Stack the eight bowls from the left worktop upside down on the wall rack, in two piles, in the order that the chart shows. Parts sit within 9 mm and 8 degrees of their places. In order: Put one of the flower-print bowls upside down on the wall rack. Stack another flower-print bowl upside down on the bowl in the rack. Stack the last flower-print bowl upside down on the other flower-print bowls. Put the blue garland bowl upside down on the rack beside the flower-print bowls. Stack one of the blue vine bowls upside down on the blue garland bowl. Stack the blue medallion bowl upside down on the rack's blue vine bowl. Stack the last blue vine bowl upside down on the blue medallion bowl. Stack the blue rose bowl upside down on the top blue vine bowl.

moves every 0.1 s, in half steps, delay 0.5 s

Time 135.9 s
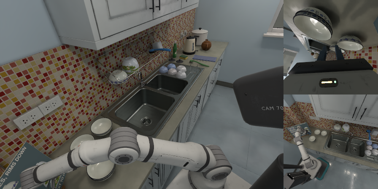C536 R410669351533567566406532515028e479599321

R511550509
R515548511
R518540510
R514532508
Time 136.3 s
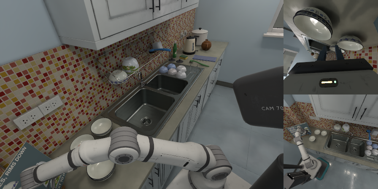C536 R411670351533567566406531515028e479600321

R508522506
R505514504
hold
hold
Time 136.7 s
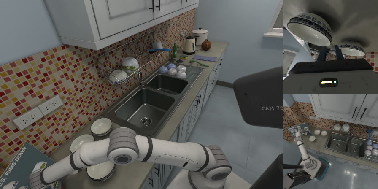C536 R414680353534567566407533515028e478601322

R500498500500500500472
hold
hold
hold
